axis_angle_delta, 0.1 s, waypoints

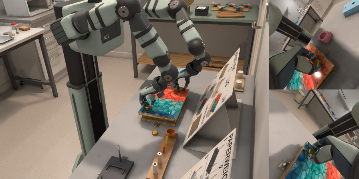R 381 -104 71, -1 0 -100, -100 -10 1, 16, tips 12 25 104, 18 54 106, 3 54 105, -10 49 102. L 436 118 67, -1 -2 -100, 100 9 -2, 16, tips 13 -25 104, 17 -53 105, 3 -53 105, -10 -48 102. Base. Camera 903 -893 700, -52 70 -49, 82 56 -7

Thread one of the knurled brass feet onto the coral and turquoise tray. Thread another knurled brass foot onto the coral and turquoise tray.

right position: 0.2 0.3 0.1; rotation: -0.68 -0.73 -0.03 0.3; gripper: 0.1; thumb: 0.2 1.9 -0.6; index: 0.0 -1.1 -0.4; middle: 0.1 -0.6 -0.2; ring: 0.0 0.1 0.0
left position: 0.0 0.0 0.0; rotation: 0.02 -0.16 -0.99 0.5; gripper: 0.2; thumb: 0.1 -1.9 -0.6; index: -0.1 1.3 -0.5; middle: 0.1 0.7 -0.3; ring: 0.0 -0.1 0.0
base: 0.0 0.0 -0.1
